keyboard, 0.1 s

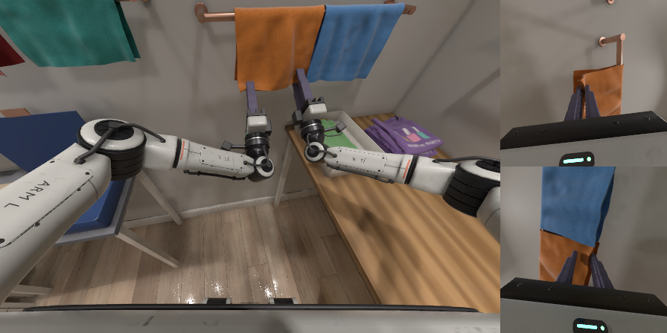R 156 235 574, -16 -45 88, -6 89 45, 33. L 0 239 514, -10 -41 91, 6 -91 -40, 8. Base. Head 0 50. Camera 1280, 0 77 64, 100 0 0

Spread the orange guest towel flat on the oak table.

R> x7 L> x1
